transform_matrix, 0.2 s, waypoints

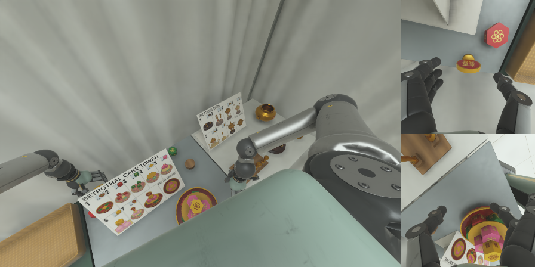R 242 -269 172, 1 0 -100, -95 31 -1, 83, tips 0 -51 145, 23 103 129, 0 49 147, -23 102 129. L 570 403 132, -1 1 -100, -32 95 1, 99, tips 0 59 145, 23 -58 147, 0 -58 147, -23 -58 147. Base. Camera 124 -32 884, 56 -26 -79, -42 -91 0
right matrix: -0.309 -0.951 0.007 0.242 -0.951 0.309 0.002 -0.269 -0.004 -0.006 -1.000 0.172; gripper: 0.083; thumb: 0.000 -0.051 0.145; index: 0.023 0.103 0.129; middle: 0.000 0.049 0.147; ring: -0.023 0.102 0.129
left matrix: -0.946 -0.323 -0.008 0.570 -0.323 0.946 0.007 0.403 0.005 0.009 -1.000 0.132; gripper: 0.099; thumb: 0.000 0.059 0.145; index: 0.023 -0.058 0.147; middle: 0.000 -0.058 0.147; ring: -0.023 -0.058 0.147
base: 0.000 0.000 0.000

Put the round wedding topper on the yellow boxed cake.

right gripper: 0.084; thumb: 0.000 -0.052 0.145; middle: 0.000 0.050 0.147
left matrix: -0.946 -0.324 -0.004 0.569 -0.324 0.946 0.008 0.402 0.001 0.009 -1.000 0.119
